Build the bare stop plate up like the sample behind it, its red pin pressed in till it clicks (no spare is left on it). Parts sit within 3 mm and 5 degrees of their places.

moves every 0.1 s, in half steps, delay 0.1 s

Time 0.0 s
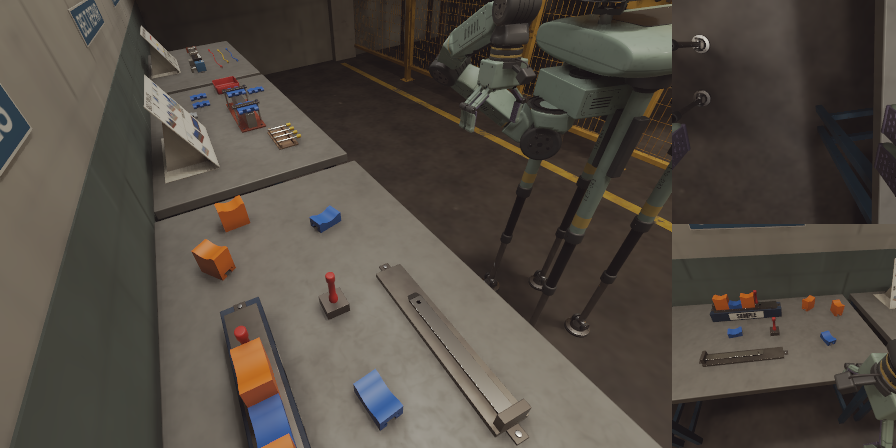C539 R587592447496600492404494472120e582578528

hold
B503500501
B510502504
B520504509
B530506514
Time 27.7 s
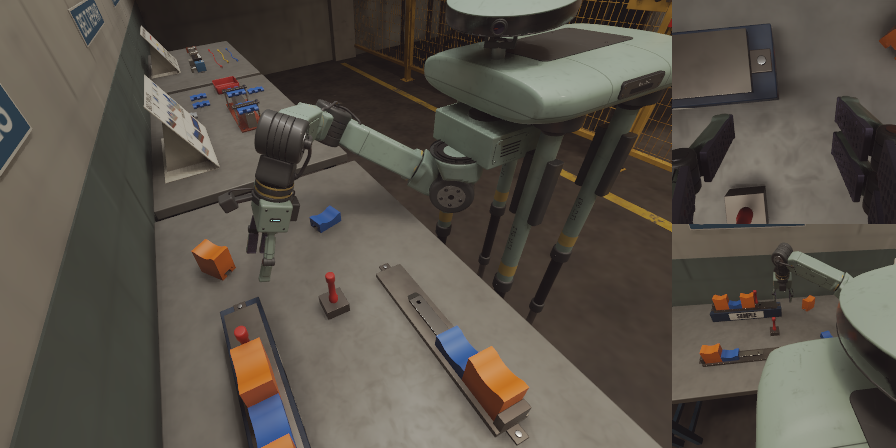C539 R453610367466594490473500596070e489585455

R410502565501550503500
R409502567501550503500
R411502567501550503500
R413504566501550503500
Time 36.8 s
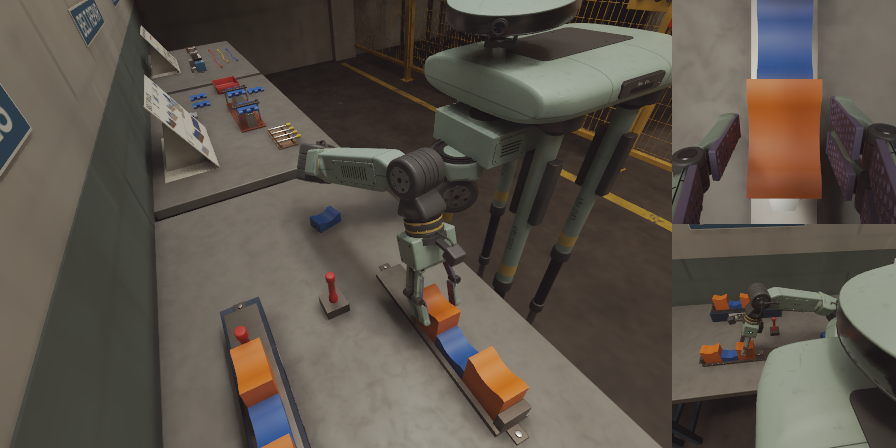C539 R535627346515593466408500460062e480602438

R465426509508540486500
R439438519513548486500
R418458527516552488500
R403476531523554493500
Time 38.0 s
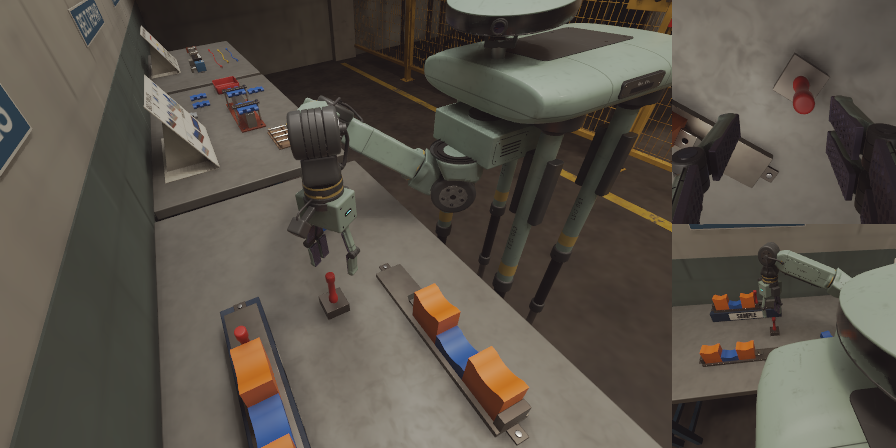C539 R489610362502600497419503558062e490580449

R495500502
hold
hold
R501514498500500500474
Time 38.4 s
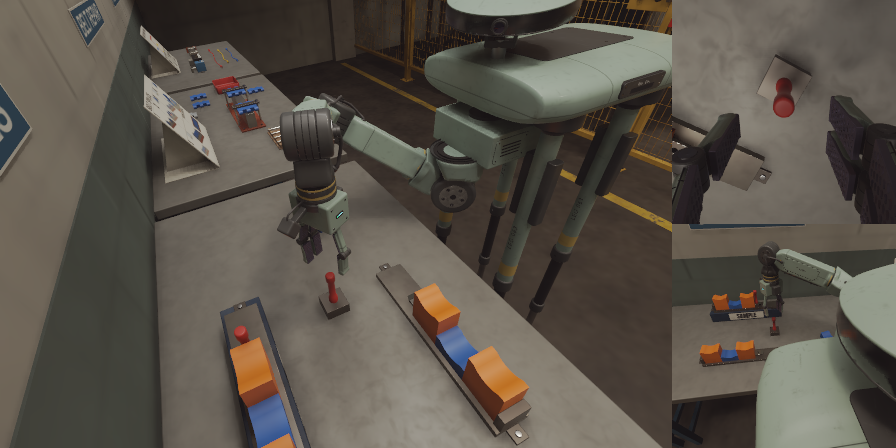C539 R487610363500600500421500562062e491579448

R499528497
R498540499
R500544500
R500538500
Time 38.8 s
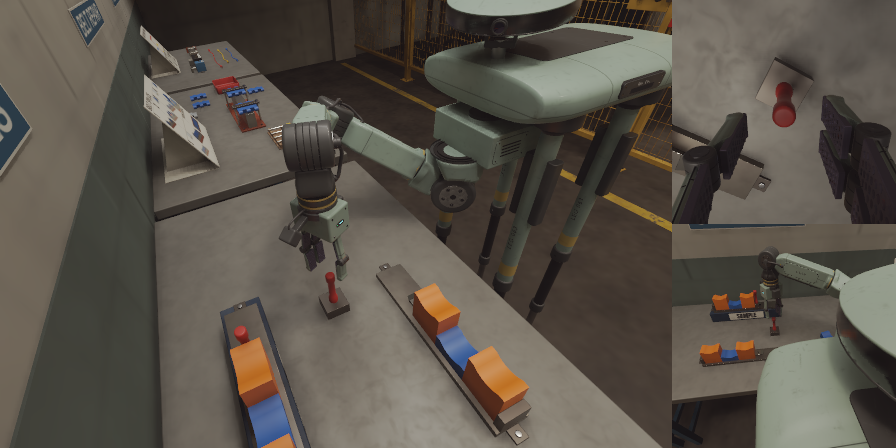C539 R487616363500600500422500562047e490581449

R500528500
R500512500
R500504500
hold
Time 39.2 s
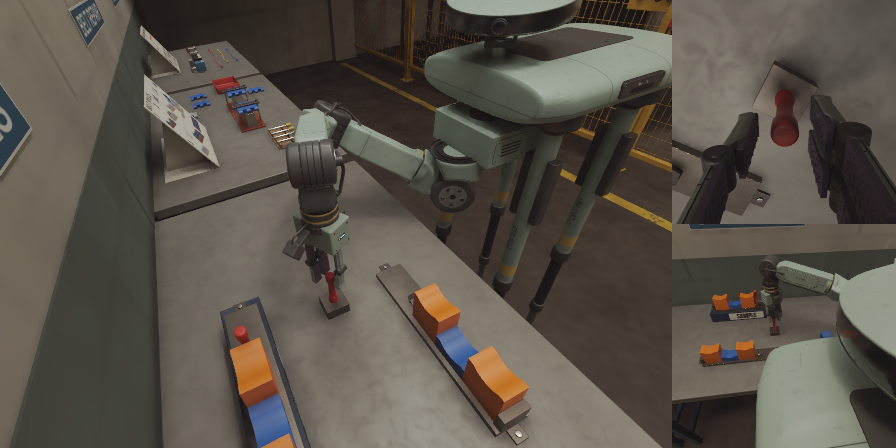C539 R487622363500600500421500562036e488583450

hold
R500500500500500500472
hold
hold
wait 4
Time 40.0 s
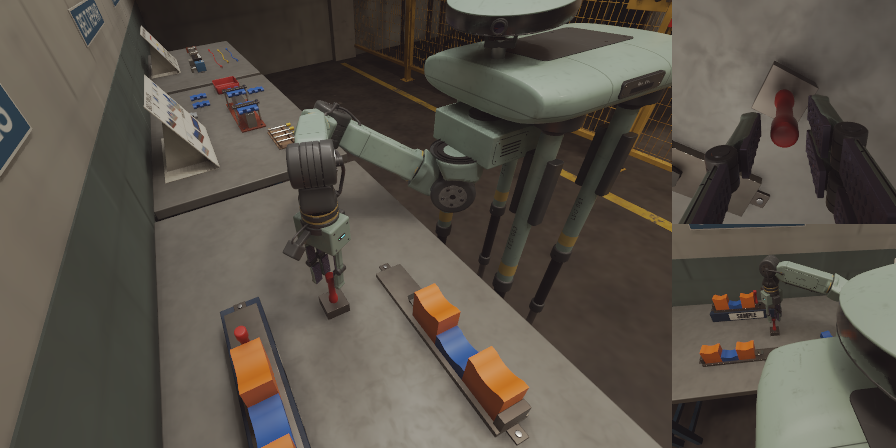C539 R487622363500600500422500562029e488583450

hold
hold
hold
hold
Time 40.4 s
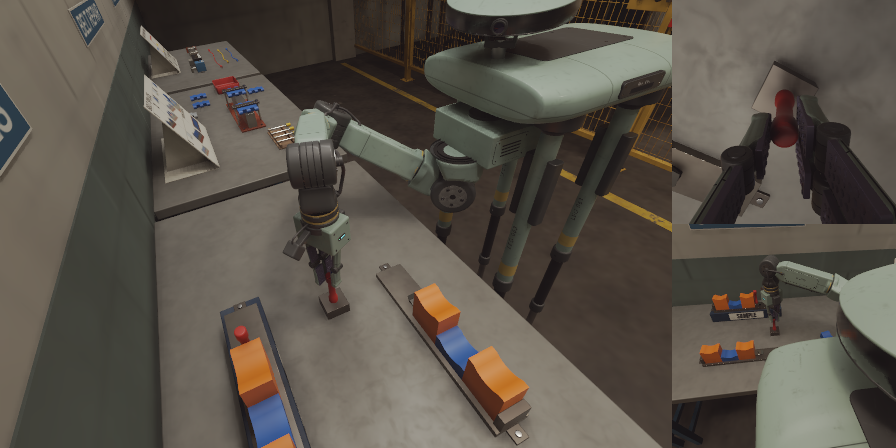C539 R487622363500600500422500562017e488583450

hold
hold
hold
R500480500
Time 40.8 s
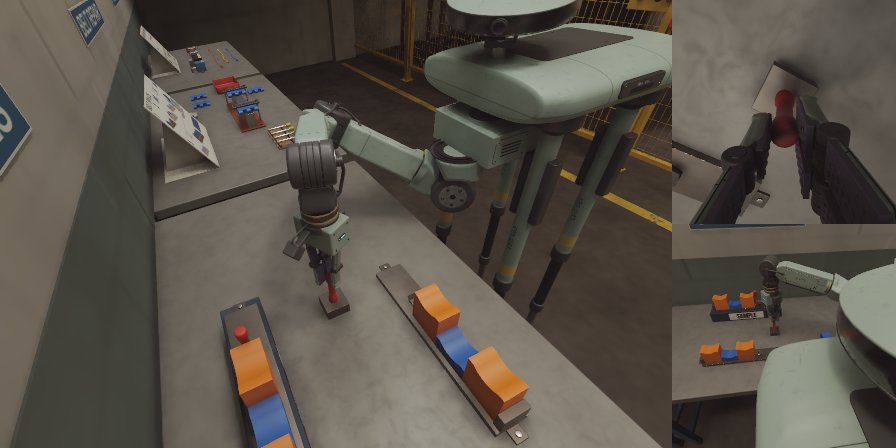C539 R487622363500600500422500562017e488583450

R502460501
R516442498500506500500e512478488
R533436495500514500500e507486479
R561448492500518500500e506488476
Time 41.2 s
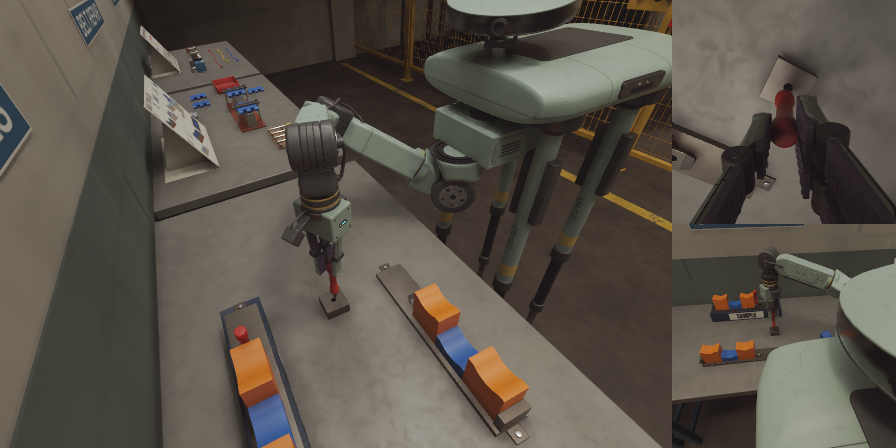C539 R489612362500600500424500565017e490581449

R583472491502522501500e509484480
R594488490502524501500e502494475
R597496489501524498500e500498471
R599502489499524497500e498502464
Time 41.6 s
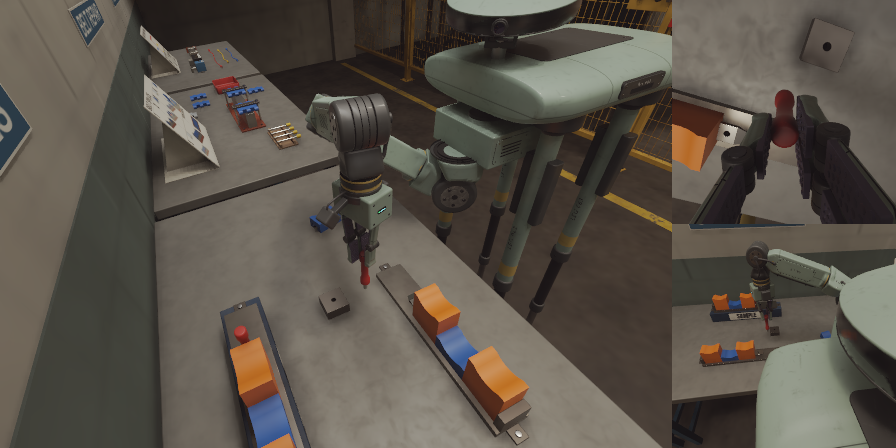C539 R506607360499600500435499576017e491578444

R597504489501522498500e495508456
R586508490501520498500e494512456
R569514492501518498500e500500470
R544520495499512497500e503498488
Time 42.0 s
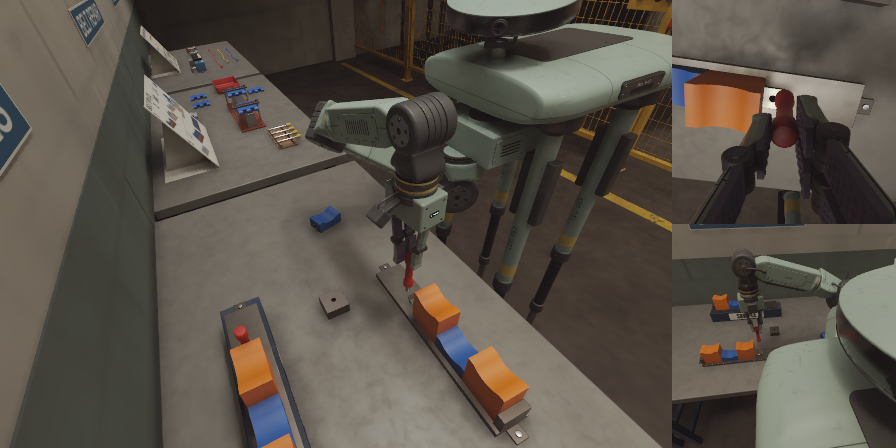C539 R526608358499600500448499586017e491579435

R521524498e498504499
R503518499
R500506500500500500500
R500500500
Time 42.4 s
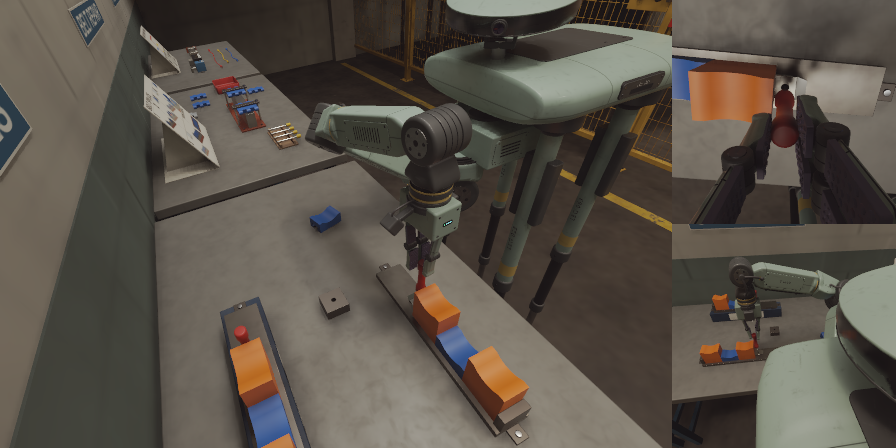C539 R530612357501600500452500587017e491579434

hold
hold
R500504500
R500508500
R497512501
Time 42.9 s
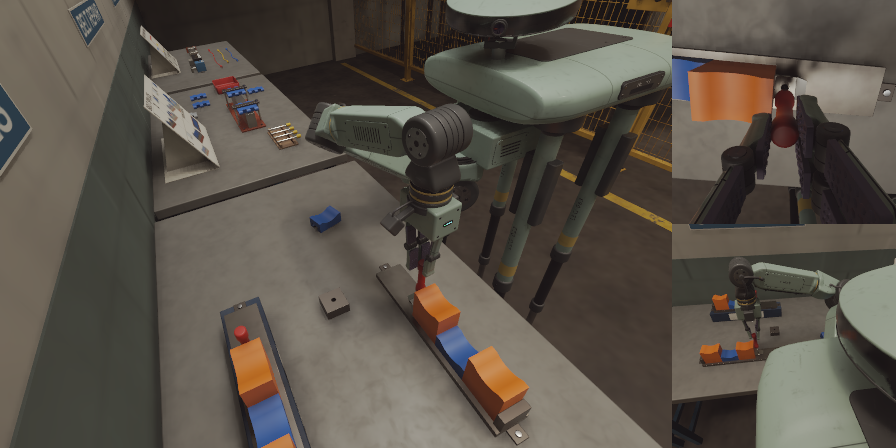C539 R530612357500600500452500587017e491579434

R497512501
R500512500
R500512500
R500512500
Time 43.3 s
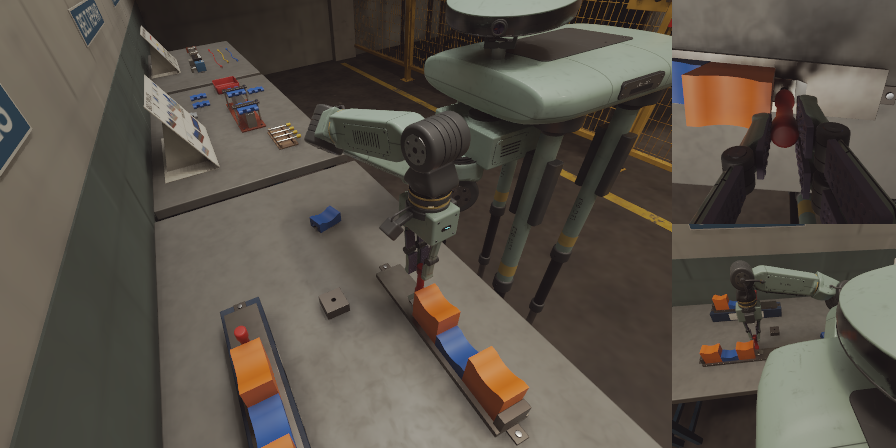C539 R530615357500600500452500587017e490580434

R500510500
R500510500
R500512500
R500512500
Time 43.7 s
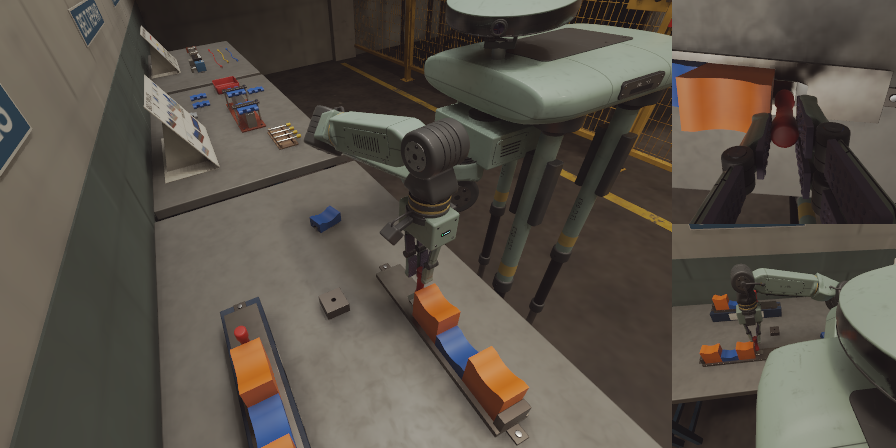C539 R530617357500600500452500587017e490581434

R500512500
R500512500
R500514500
R500514500
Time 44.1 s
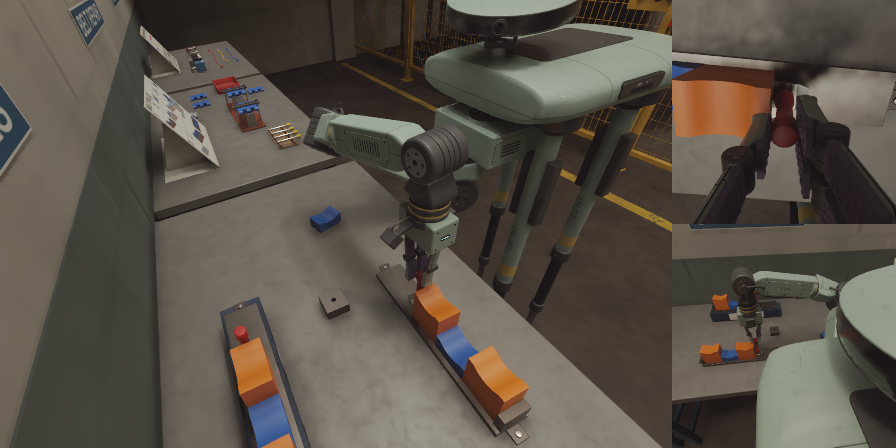C539 R530619357500600500452500587017e489582435

R500514500
R500518500
R500520500
R500520500
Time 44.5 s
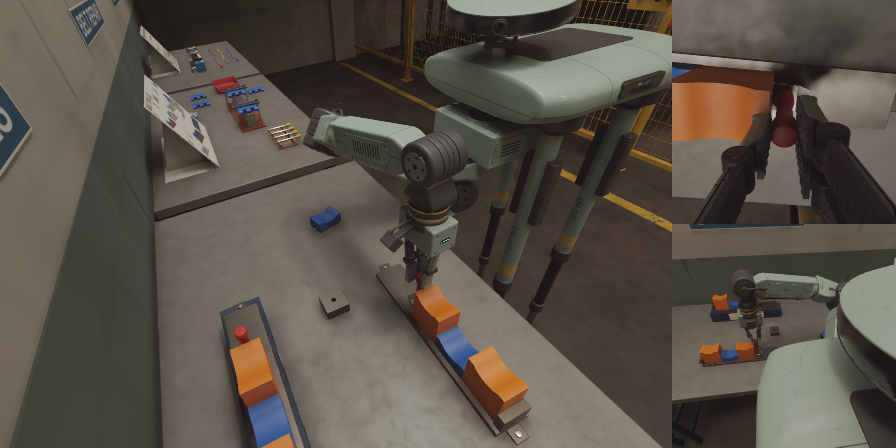C539 R530621357500600500452500587017e489582435

R500522500
R498500499
hold
R500500500
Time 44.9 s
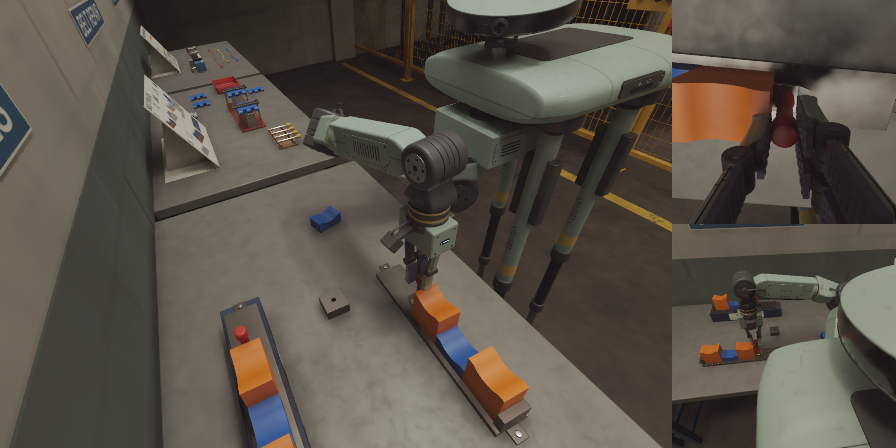C539 R530621357500600500452500587017e489582435

hold
hold
hold
R500502500500500500533
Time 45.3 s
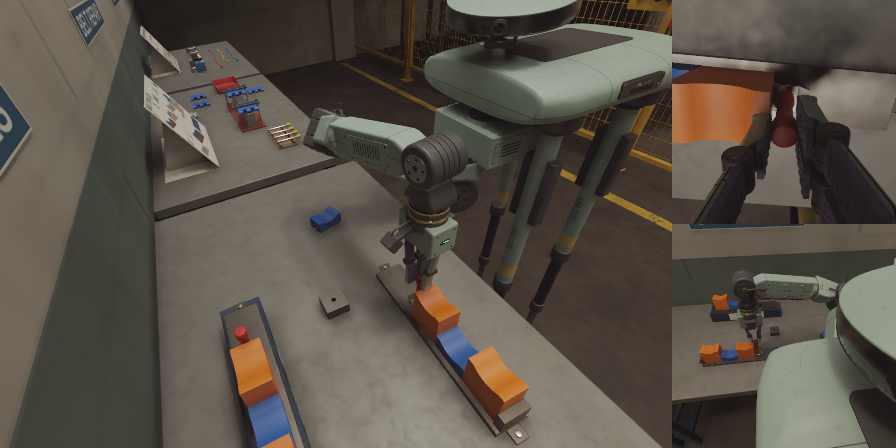C539 R530621357500600500452500587017e489582435

hold
hold
hold
hold
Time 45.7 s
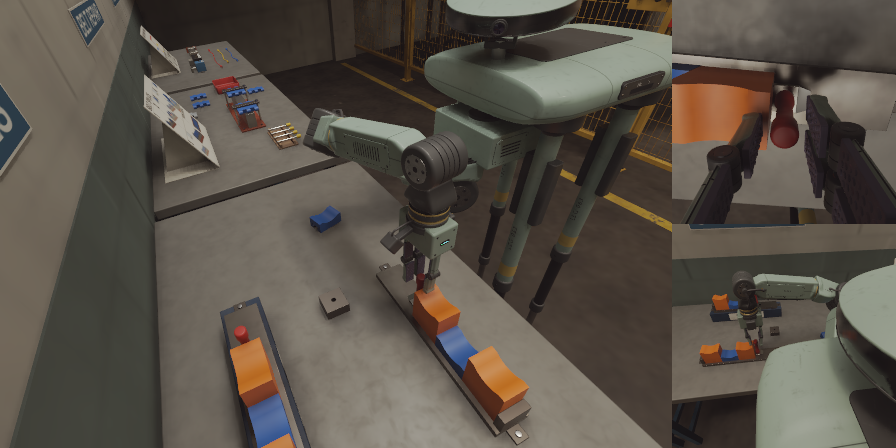C539 R530622357500600500452500587035e489582435

hold
hold
hold
R500492500e498504495
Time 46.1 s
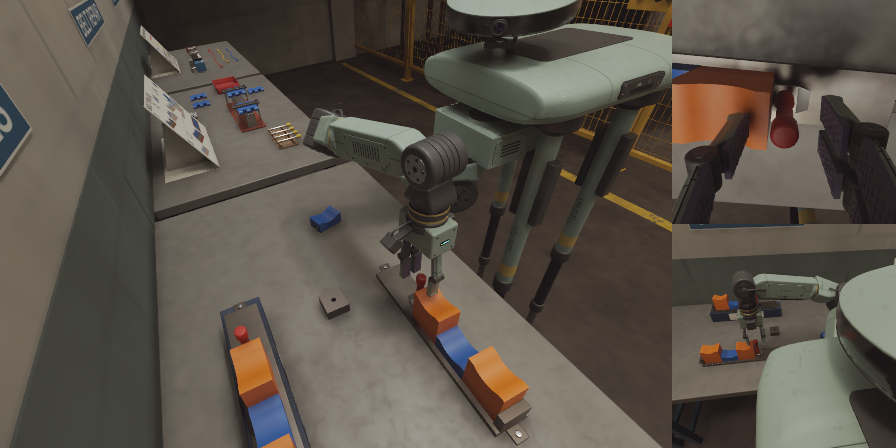C539 R530622357500600500452500587050e489582435

R500474500e494512484
R501456503497500501500e496510485
R504442506489500504500e503494503
R508436517482500507500e508482526
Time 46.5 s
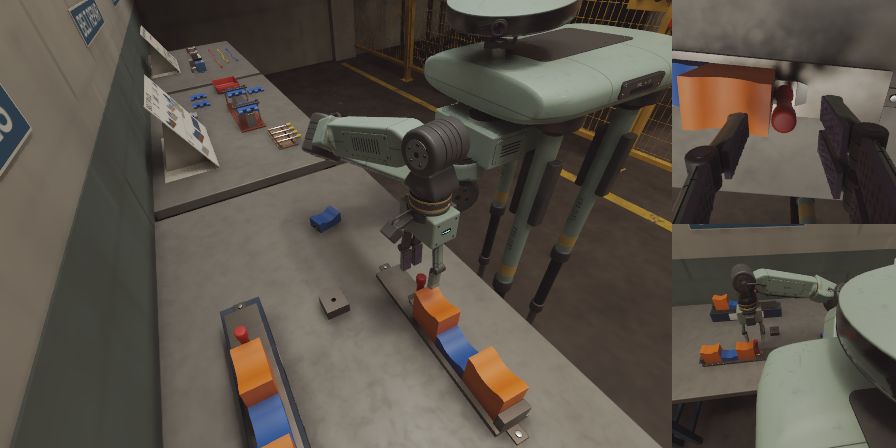C539 R530615358499600498452501587050e488584433

R516442538477500512500e508482550
R524454554475500511500e505492562
R527466562475500511500e502500564
R525476557478500510500e501506557
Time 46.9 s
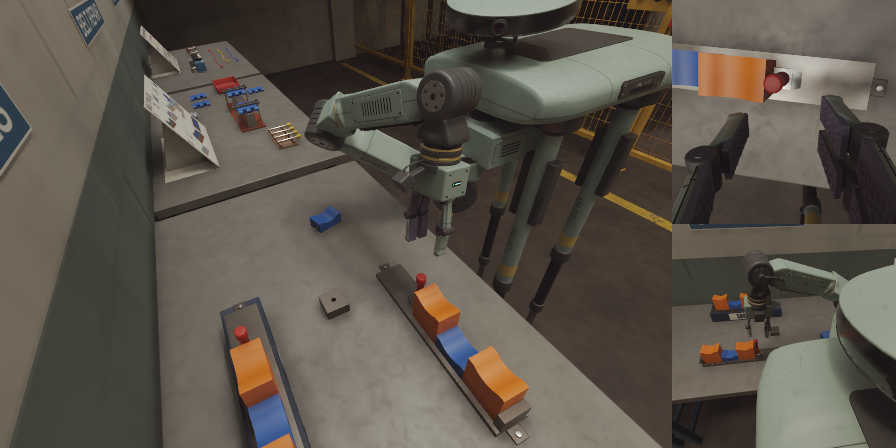C539 R534603367491598481451513586050e489581442

R520486544484500506500e506502546
R514492528492500503500e509494539
R505496513497500501500
R501500503
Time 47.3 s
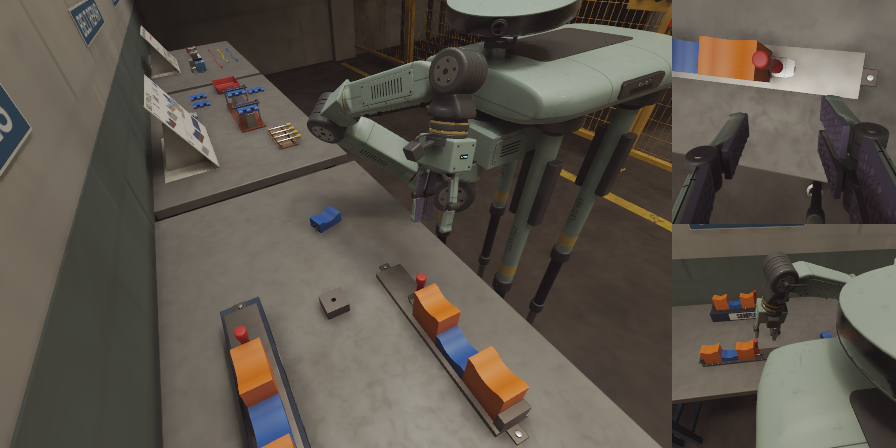C539 R538600375486594470450520585050e491581453

hold
hold
hold
hold
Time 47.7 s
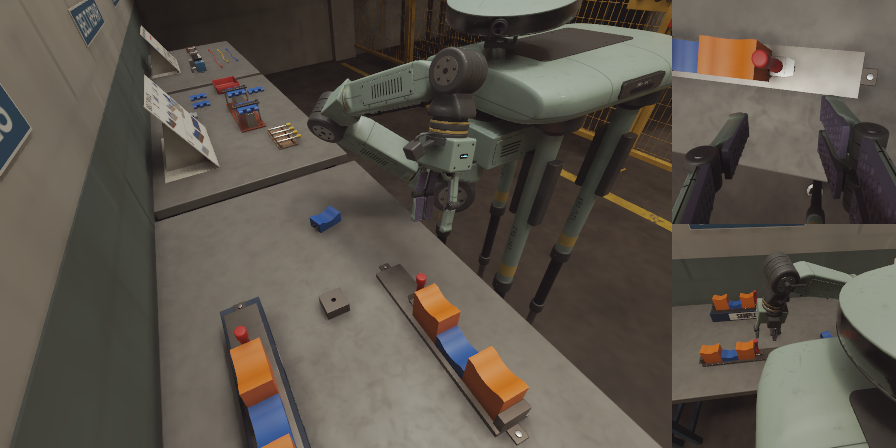C539 R538600375487595470450520585050e491581454

hold
hold
hold
hold
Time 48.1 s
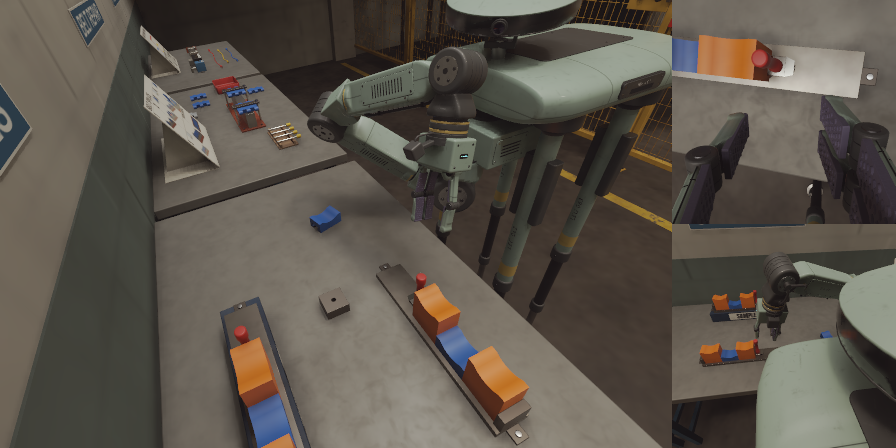C539 R538600375487595470450520585050e491581454

hold
hold
hold
hold
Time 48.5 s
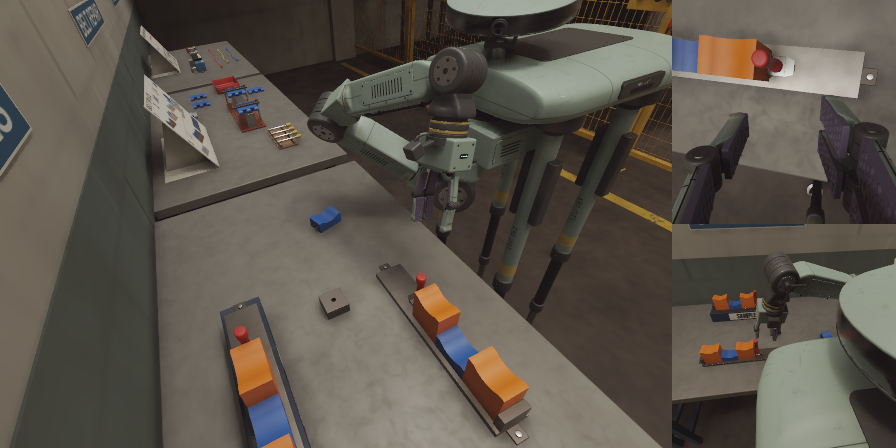C539 R538600375487595470450520585050e491581454

done
